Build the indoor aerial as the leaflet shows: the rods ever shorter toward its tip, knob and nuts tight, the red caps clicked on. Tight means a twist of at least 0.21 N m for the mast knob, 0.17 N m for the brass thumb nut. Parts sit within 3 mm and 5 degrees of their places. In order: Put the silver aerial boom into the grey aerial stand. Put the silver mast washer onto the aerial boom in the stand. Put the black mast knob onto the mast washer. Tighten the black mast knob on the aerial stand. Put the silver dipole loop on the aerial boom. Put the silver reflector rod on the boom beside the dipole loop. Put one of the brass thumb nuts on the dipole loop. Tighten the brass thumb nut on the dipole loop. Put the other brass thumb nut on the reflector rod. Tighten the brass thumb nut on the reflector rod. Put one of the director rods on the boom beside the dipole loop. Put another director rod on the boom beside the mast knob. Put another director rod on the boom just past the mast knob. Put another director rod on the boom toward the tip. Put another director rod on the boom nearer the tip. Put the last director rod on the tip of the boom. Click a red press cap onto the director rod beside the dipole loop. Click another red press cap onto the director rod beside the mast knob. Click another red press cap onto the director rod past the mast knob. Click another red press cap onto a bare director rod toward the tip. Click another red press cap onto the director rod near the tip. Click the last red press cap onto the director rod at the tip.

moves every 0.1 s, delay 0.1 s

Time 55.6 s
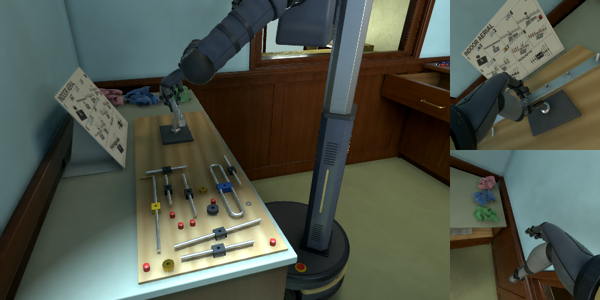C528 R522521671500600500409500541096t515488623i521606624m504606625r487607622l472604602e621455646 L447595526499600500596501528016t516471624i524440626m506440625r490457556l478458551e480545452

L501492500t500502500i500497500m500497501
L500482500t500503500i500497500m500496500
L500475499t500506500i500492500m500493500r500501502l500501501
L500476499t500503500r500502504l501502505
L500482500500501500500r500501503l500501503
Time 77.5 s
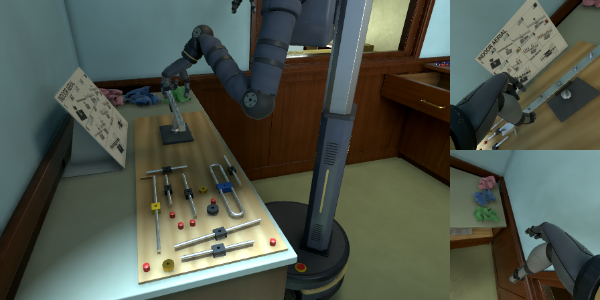C528 R522521671500600500409500541096t515488623i521606624m504606625r487607622l472604602e621455646 L456581500500600500600500506037t515488624i515417626m506456574r490460566l479461559e528567440

L517510452500512500500t500497500i500504500r500500501l500500501
L517512452500512500500i500502500m500500501
L517514451500512500500t500493499i500506499m500500498r500500498l500500498
L517516451500512500500t500499500i500502500m500500499r500500499l501500500
L517517451500512500500i500499500r500499500
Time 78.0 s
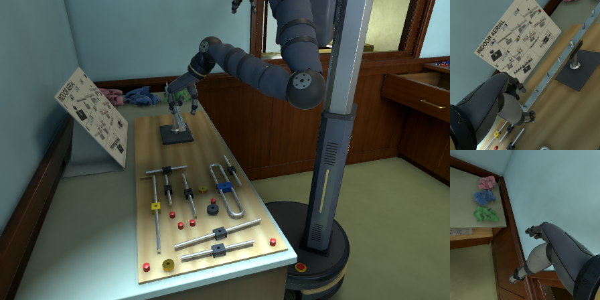C528 R522521671500600500409500541096t515488623i521606624m504606625r487607622l472604602e621455646 L465588473500600500598500483027t515482624i515425625m506456574r490460565l478461559e553545415

L516517452500511500500t500502500i500498500m500500501r500500501l500500501e536460483
L516518453500511500500i500499500e533472494
L516519452500512500500e529481500
L516519452500512500500e523487502
L516519452500512500500e518494505
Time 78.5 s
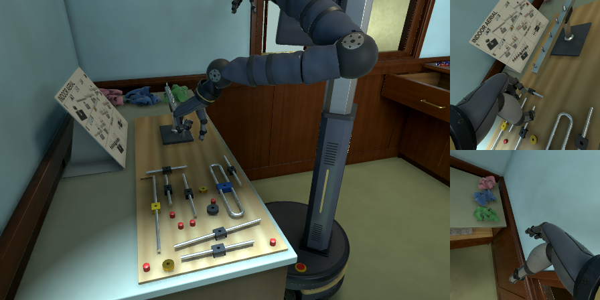C528 R522521671500600500409500541096t515488623i521606624m504606625r487607622l472604602e621455646 L474598446500600500592500461030t515484624i515423625m506456574r490460566l478461560e570529411

L516519453500512500500e515506510
L516519453499512500500e512518516
L516518453499513501500e506527519
L516518454500513500500e498530519
L516520456500513500500e489524511
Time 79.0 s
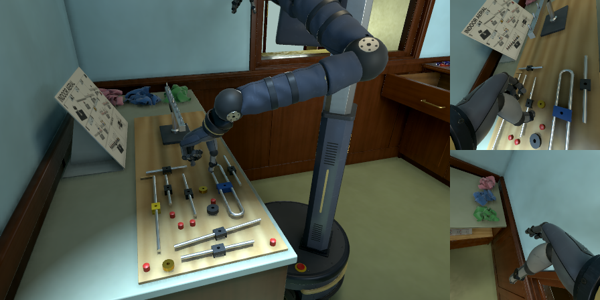C528 R522521671500600500409500541096t515488623i521606624m504606625r487607622l472604602e621455646 L483608419500600500581500441030t515484624i515423625m506456574r490460566l478461560e574540420

L514520459500512500500e484512500
L510518470499508500500
L506516482
L503510492499501499500
hold
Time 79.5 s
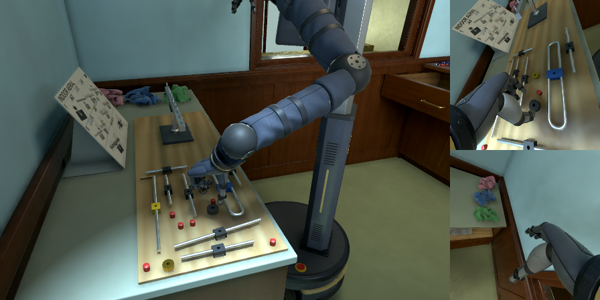C528 R522521671500600500409500541096t515488623i521606624m504606625r487607622l472604602e621455646 L489618403500600500572500430030t515484624i515423625m506456574r490460566l478461560e568544420

hold
hold
L500508500
L500516500500499500500
L500518500
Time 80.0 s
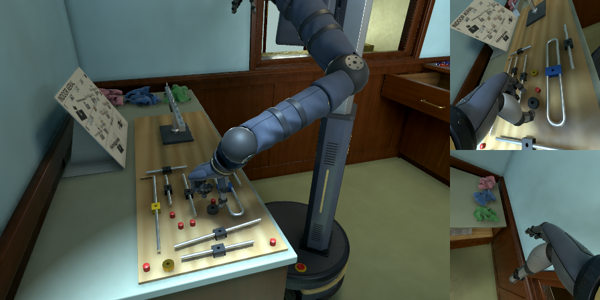C528 R522521671500600500409500541096t515488623i521606624m504606625r487607622l472604602e621455646 L489621403500600500572500431030t515484624i515423625m506456574r490460566l478461560e567545421

L500514500t500496500i500504500
L500508500t500495500i500505500
Li500505500
Lt500496500i500505500
Lt500497500i500505500
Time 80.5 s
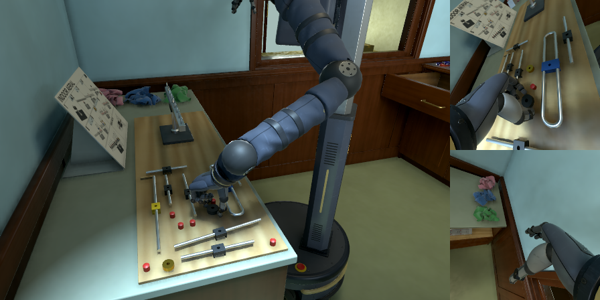C528 R522521671500600500409500541096t515488623i521606624m504606625r487607622l472604602e621455646 L489625403500600500572500431023t515480624i515427625m506456574r490460566l478461560e566547422

Lt500497500i500505500
Lt500497500i500505500
Lt500497500i500505500
Lt500496500i500506500
Lt500498500i500504499
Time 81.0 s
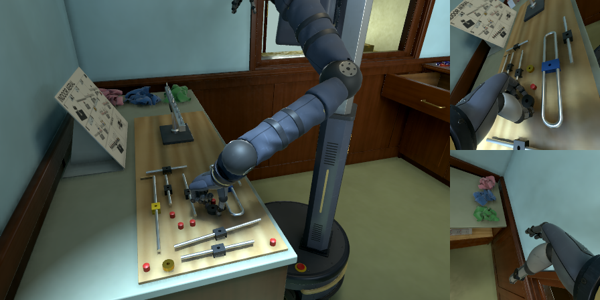C528 R522521671500600500409500541096t515488623i521606624m504606625r487607622l472604602e621455646 L489625403500600500572500431016t515476624i515433626m506456574r490460566l478461560e566547422

Lt500492498i501509497m500500498r500500498l501500498
Lt501486496i502514495m500500497r500500497
Lt501484496i502514495m500500497r500500497l501500497
Lt501483496i502515496m500500497r500500497
Lt501484496m500500497r500500497l501500498
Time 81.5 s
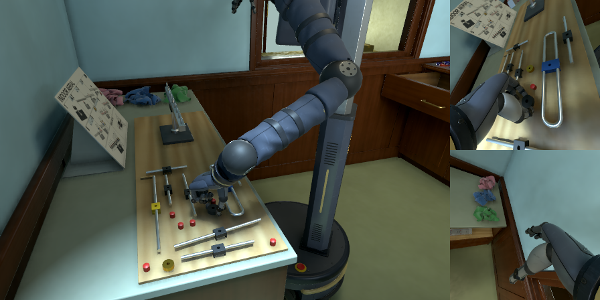C528 R522521671500600500409500541096t515488623i521606624m504606625r487607622l472604602e621455646 L489625403500600500572500431014t515475624i515436625m506456571r490460563l479461557e566547422

Lm500500497r500500497l500500498
Lm500500497r500500497l500500498
Rt517509502i501507497m500503500r500501500
Rt548539497i502520490m500516497r499508497l499502499 Lm500500497r500499497l500499498
Rt559569479i504529482m500529491r498521491l496506496
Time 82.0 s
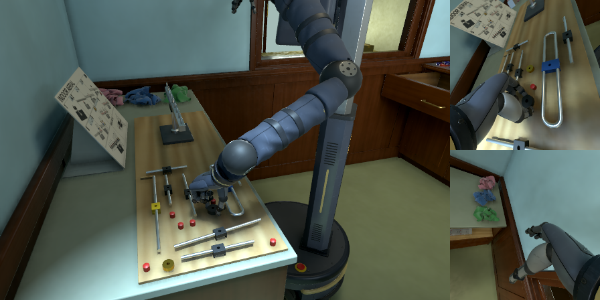C528 R522521671500600500409500541096t525493625i522609623m504608625r487608622l472604602e621455646 L489625403500600500572500431014t515475624i515435626m506456567r490460559l479460554e566547422

Rt537587459i505531476m500537482r497525486l492512490 Lm500500497l500499498
Rt498578456i504519482m501529481r496526482l491514488
Rt481548471m501514489l492513487 Lm500499498r499499499l500499498
Rt483521488i500500499m500506494r499506495l496505494
Rt492504499i499483514m500494506r500498502l498502497
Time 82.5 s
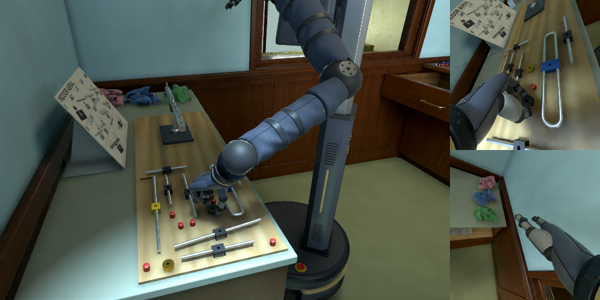C528 R522521671500600500409500541032t562600576i527642598m505651605r483641601l461620589e621455646 L489625403500600500572500431015t515475624i515435626m507455563r490459557l478459551e566547422

Rt498491510i496432520m500453522r501476515l500492506 Lr500498499
Rt492479519i494405488m501403504r504423512l506457515
Rt481470522i495425449m501402455r507402472l514424492
Rt477478514i497469447m500442442r506429440l515431461
Rt485486506m500485461r503475447l515468450
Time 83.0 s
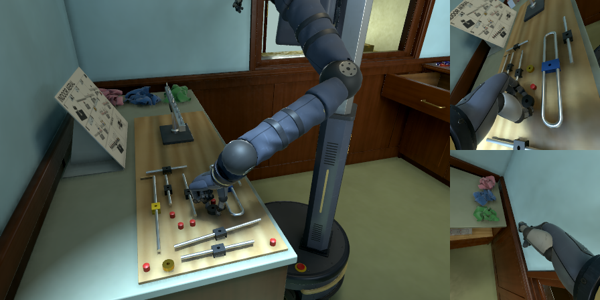C528 R522521671500600500409500541000t547577598i520541578m505543590r489546598l467551597e621455646 L489625403500600500572500431015t515475624i515435626m507455563r490457556l478458551e566547422

Rt493495502m500499489l506496471
Rt498495501m500500494l500501492
R500501499t499497502m500501495r500500498l500500497 L500498501
R498508491501497502500t499497500l500500498 L499488503
R495516483501493503500t501499500 L498478508500499500500
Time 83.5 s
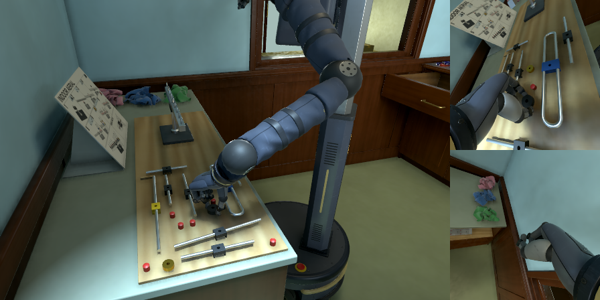C528 R522522671500600500409499541000t535566602i520542564m505540565r490537559l478537556e621455646 L489624403500600500572500431015t515475624i515435626m507455563r490457556l478458551e567546421

R493524474501492503500t499500500l500500499 L496476524500496500500
R492530467501493504500t499500500l500500499 L493477540500494500500
R491534464501493504500 L491478548501493500500
R489535462501492503500 L490479550501492500500
R489535461501492504500 L490479550501492500500e513511519
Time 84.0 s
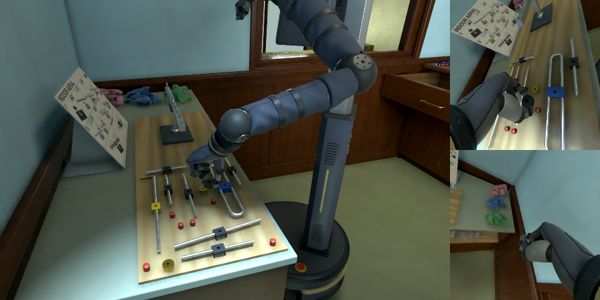C528 R517539652493600502404492526000t535565602i520542564m505540564r490537558l478537555e617461651 L485611424500600500579500439015t515475624i515435626m507455563r490457556l478458551e576544424

R490535462501492504500 L491479550500492500500e509516522
R490535463501492504500 L491479550500492500500e505514518
R490534464501492504500 L491479550501492500500
R489534463500493504500 L490480550501492500500t500485496i503516495
R489534462500493504500e496591493 L490480549501492500500
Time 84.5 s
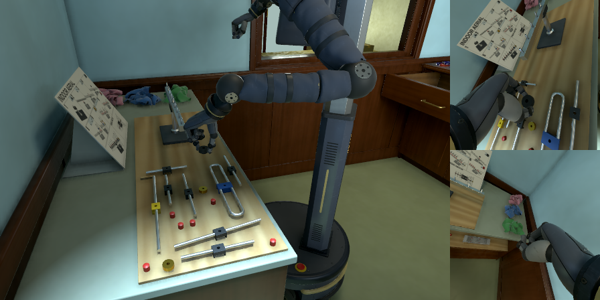C528 R512557633486599502402486512000t535565602i520542564m505540564r490537558l478537555e616504659 L480600449500600500587500451015t515475624i515435626m507455563r490457556l478458551e578552435

R489534462501492504500 L490480549501492500500
R489534461501492504500 L489480550500492500500e481523519
R490535461500492504500 L488481550500492500500e475526522
R490535462500492504500 L486482549500492500500e468526522
R490535463499492504500 L484484549500492500500e461525523
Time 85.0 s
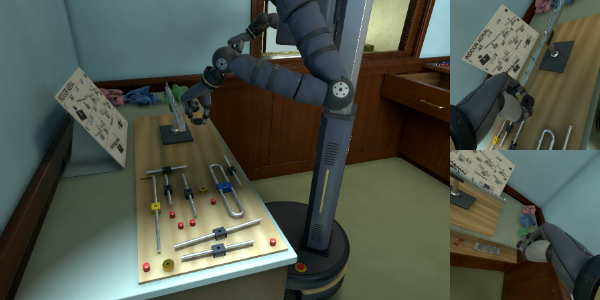C528 R505578610478597500403478496000t535565602i520542564m505540564r490537558l478537555e611538649 L473588480500600500594500466014t514475624i516435626m507455563r490457556l478458551e567566446

R490534462499492504500 L482486549500493500500e454521519
R490534462500493504500 L479488548500492500500e451519525
R489534462500493504500 L476491547500492500500e448516529
R487533463499492504500 L473494547501492500500e448512530
R485532463499492504500 L470497546501492500500e448506528
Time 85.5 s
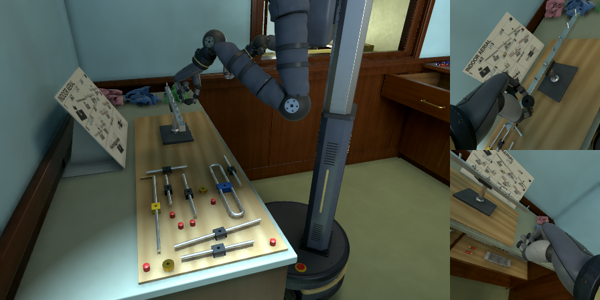C528 R499595590472596496406471484000t535565602i520542564m505540564r490537558l478537555e605557635 L462582504500600500598500479014t514475624i516435626m507455563r490457556l478458551e539576461

R482530463499493504500 L469499544500493500500e451501526
R480527463499494503500 L471501540500493500500e454496521
R478522466499496502500 L478506529501495500500e470496515
R477519469 L486509518e487498511
R477517470 L495506509t502485496e497500506
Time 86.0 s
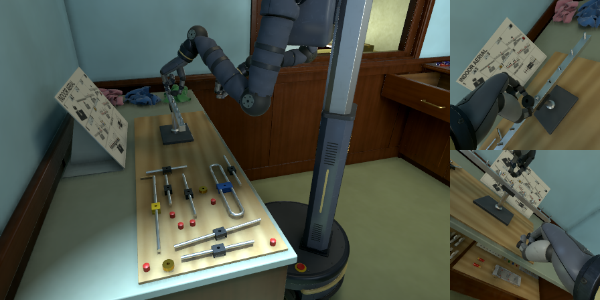C528 R488610571467594491409466474000t535565602i520542564m505540564r490537558l478537555e594569619 L448584525500600500600500491014t514475624i516435626m507455563r490457556l478458551e520575471

R475515470 Le500500502
R472513471 L500500499500499501500
R470511472
R470511472 L500500500500500500500
R470510472
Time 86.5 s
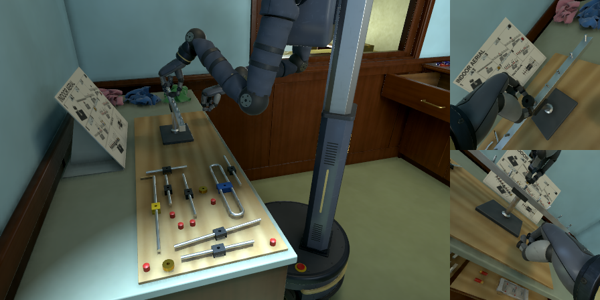C528 R473618554467594491409466474000t535565602i520542564m505540564r490537558l478537555e579575603 L447585526499600501600501492014t515474624i516435626m507455563r490457556l478458551e520575472

R471510473
R472510474
R476510478 L500500500
R482510483
R487510487e483496490
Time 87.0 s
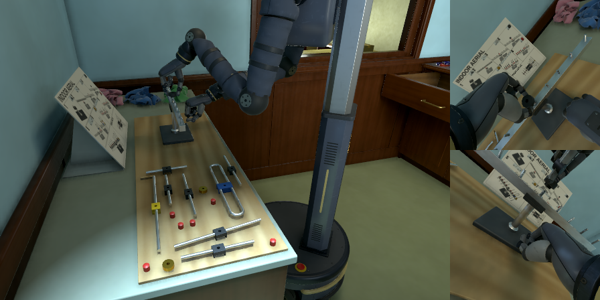C528 R458624540468594491409466474000t535565602i520542564m505540564r490537558l478537555e565575588 L447585526499600501600501492014t515474624i516435626m507455563r490457556l478458551e520575472

R490509490e485495496
hold
R499501498
hold
hold
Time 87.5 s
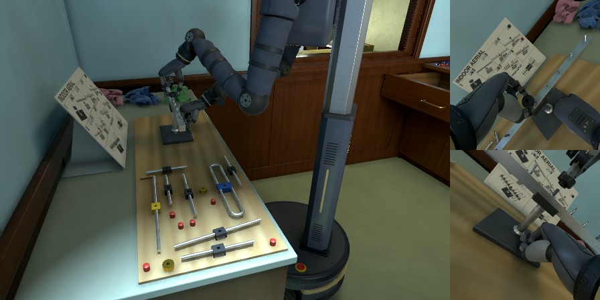C528 R454627537467594491410466474000t535565602i520542564m505540564r490537558l478537555e560574586 L447585526499600501600501492014t515474624i516435626m507455563r490457556l478458551e520575472

R500500501 Lt503485496i502515495
R500503501
R500505500
R500506500
R500507500
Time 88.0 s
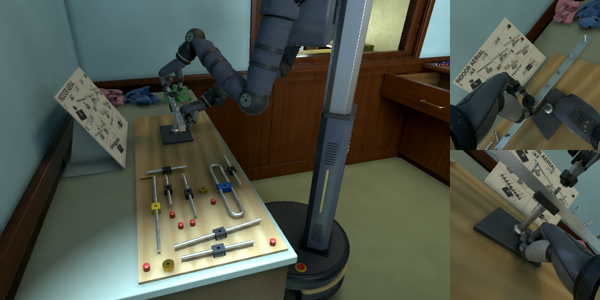C528 R454628537467594491410466474000t535565602i520542564m505540564r490537558l478537555e560574586 L447585526499600501600501492014t517475624i516435625m507455563r490457556l478458551e520575472

R500509501
R500510501
R500511501
Rt499498503 Lt500485496
R499511501
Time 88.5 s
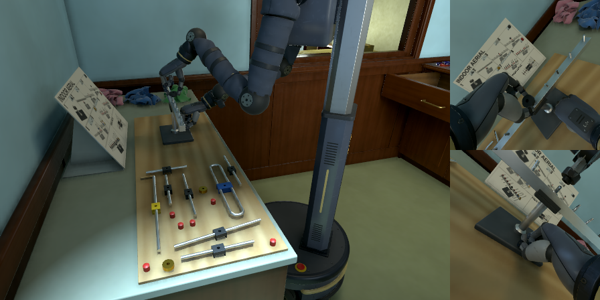C528 R455629537466594489410465474000t535567599i520542563m505540564r490537558l478537555e560574586 L447584526499600501600501492014t517475624i516435625m507455563r490457556l478458551e520575472

Rt499497504
R499511501t499496504
hold
hold
R499512501t499495504 L495501500499500499500
R499513501t499495505 L493502500
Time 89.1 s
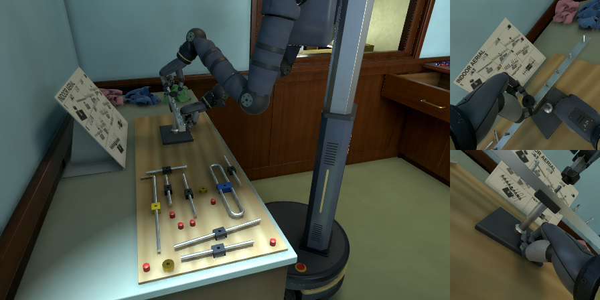C528 R455629537467594489410465474000t534567600i520542563m505540564r490537558l478537555e560574586 L447584526499600500600501492014t516475624i516435625m507455563r490457556l478458551e519575472

L494504499500500499500
Rt500494505 L497506499
Rt500494505 L498506499
hold
Rt500494506 L497503500
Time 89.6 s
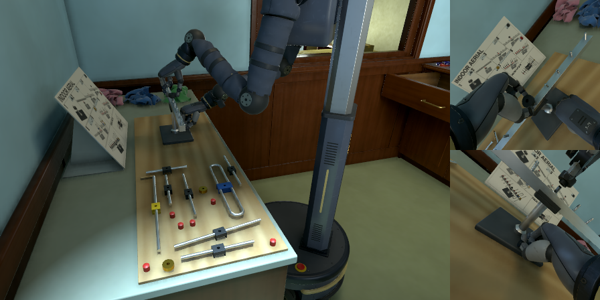C528 R454629536466594489410465474000t534567600i520542563m505540564r490537558l478537555e560574586 L446586526500600500600500492014t516475624i516435625m507455563r490457556l478458551e520575472

Rt500493506 L497504500
L497504499
L497504499
L497504499
Rt500493506 L498504500
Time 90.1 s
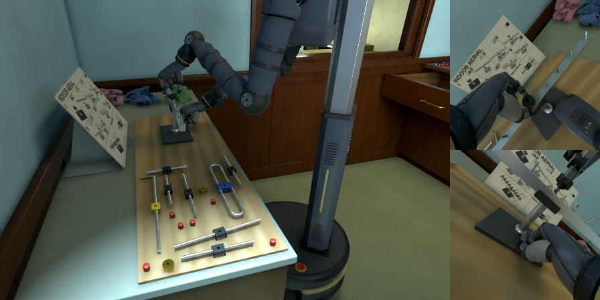C528 R454629536466594489410465474000t534566601i520542563m505540564r490537558l478537555e560574586 L446587526500600500600500492014t516475624i516435625m507455563r490457556l478458551e520575472

Rt500492506 L498505500
L497506499
L497505499
Lt499485496
Rt499492507 L498502499
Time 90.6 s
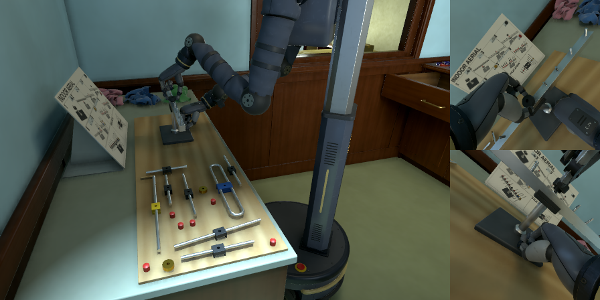C528 R454629536466594489410465474000t534566601i520542563m505540564r490537558l478537555e560574586 L446589526500600500600500492015t516475624i516436625m507455563r490457556l478458551e521575471

hold
hold
L497502499500523499500
L497502500500546499500
L498502499501554499500
Rt500492506 L498502498501555499500
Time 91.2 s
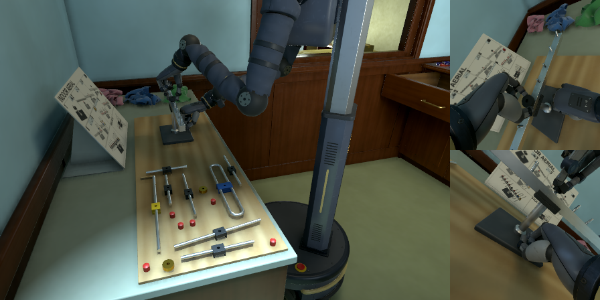C528 R454629536466594489410465474000t534566602i520542563m505540564r490537558l478537555e560574586 L446589526500600499581499441014t516474624i516435625m507455563r490457556l478458551e514570457

L497502498501555499500
L497502499501555499500
L497502498501555499500e464477495
L497502498501554499500
L497502498501554499500
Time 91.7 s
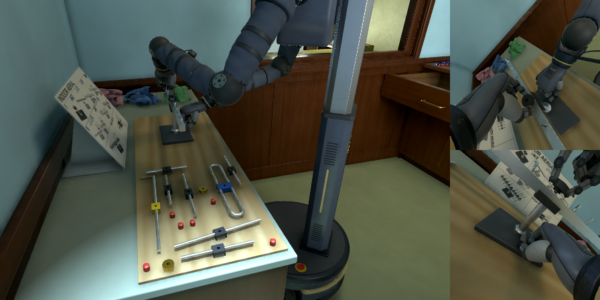C528 R454629536466594489410465475000t534566602i520542563m505540564r490537558l478537555e560574586 L446589526500600499481499402014t516473624i515434625m507455563r490457556l478458551e495557449

L497502498501551499500t500491498i502513497
L498501498501533499500t500497499i501505499
Rt499492505 L499502498500508499500t500501500i500499500
L499502498499479499500t500502500i500498500
L499502499499457500500t500503500i500497500e529514478
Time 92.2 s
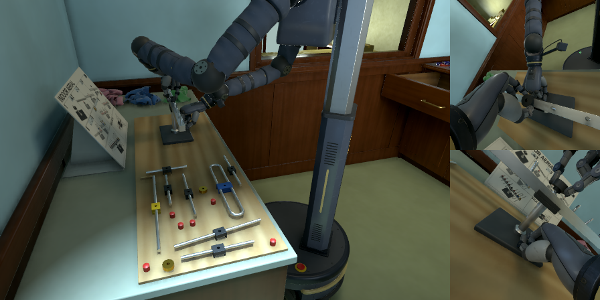C528 R454629536467594489410465474000t534565601i520542563m505540564r490537558l478537555e560574586 L447590526500600499466499406017t515475624i515430626m507455563r490457556l478458551e488553452

L499502499500448500500t500504500i500497500
Rt500493505 L498501500500446500500t500505500i500495499m500501505r500502504l500501504e536517484
L497501500500445500500m500501506r500501504l500501503
Rt500494505 L497501501500445500500t500502501i500498500m500500506r500502507l501502505e535524509
L498501501500446501500m500500506l500500503
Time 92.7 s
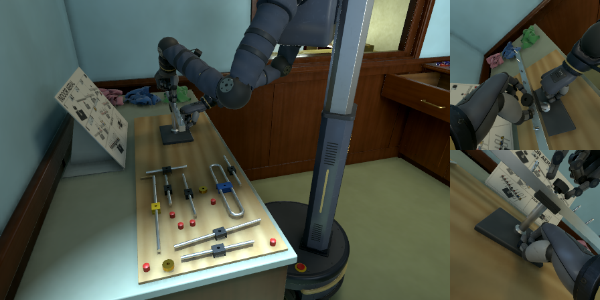C528 R454629536467594489410465474000t534566600i520542563m505540564r490537558l478537555e560574586 L447590526501600500563499423025t515480624i515425625m507456569r490459562l478460555e507564447

Rt500494505 L498502501499446501500t500496500i500503500m500500506r500501506l501501505
L497502501499445500500t500495500i500505500
Rt500494505 L498501501499449500500t500495500i500505500r500500502
Rt500495505 L499501501499469500500t500496500i500504500
Lt500496500i500505500
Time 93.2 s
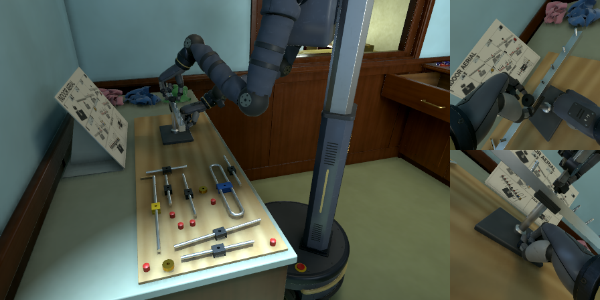C528 R454629536467594489410465474000t534566600i520542563m505540564r490537558l478537555e560574586 L447589526500600501600500491017t515475624i515430626m507456574r490460566l479461559e519575468

Rt500495505 Lt500498499i500504499
L498502499499503499500t501492498i501509498m500500497r500500498l500500499
L498502500499522499500t501487496i502514496r500500497l500500497
L497502500500544500500t500487497i502515496m500500497r500500497l501500497
L498502499501553499500t501486497i502516496m500500497r500500497
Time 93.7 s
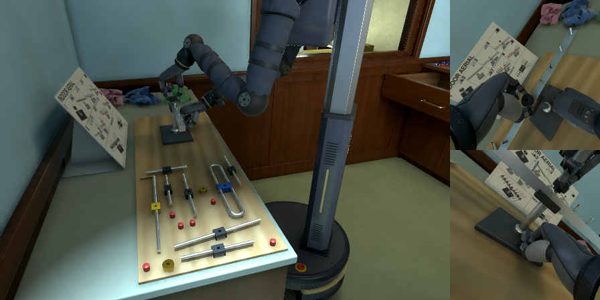C528 R454629536466594489410465474000t534567600i520542563m505540564r490537558l478537555e560574586 L447590526500600499586499449014t515473624i516432625m507456571r490460563l479461556e516572459

L498502499501554499500i502515496m500500497r500500497l501499498
L498501500501555499500m500500497r500500497l500500498e469472469
L498501500501555499500m500500497r500500497l500500498
L498502500501554499500m500500497r500500497l500500498e465478497
L498502500501554498500
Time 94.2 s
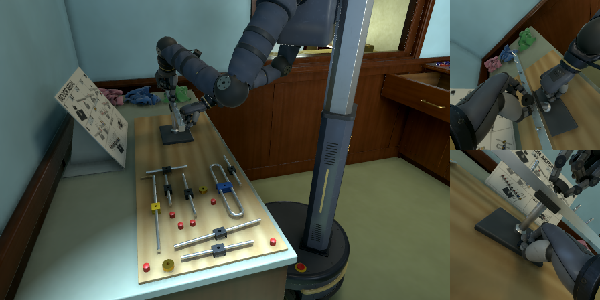C528 R454629536466594489410465474000t534567600i520542563m505540564r490537558l478537555e560574586 L447590526499600499511499401013t515472624i515432625m507456567r490460559l479460554e498557445

Rt499495504 L499501500501555498500m500500497r500499498l500499498
L498501500501551499500t501490497i501512497
L498501500501532499500t501496499i501504499m500500501r500500501l500500501
L499501499501507499500t500501500i500499500
L499501499500479500500t500501500i500497500
